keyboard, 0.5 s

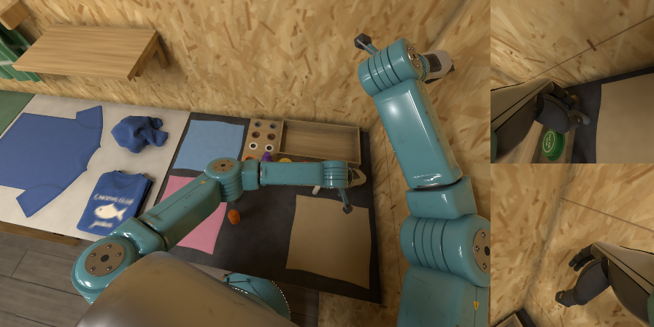R 352 378 404, 25 87 42, 93 -34 15, 58, tips 15 10 124, 21 83 126, 4 83 126. L 294 721 279, 0 100 0, -89 0 -45, 11, tips 15 -34 124, 21 -59 125, 4 -60 125. Base. Camera 781, -5 88 48, 100 6 0

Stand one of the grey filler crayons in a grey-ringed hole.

L> a16 r64 w20 q2 x11
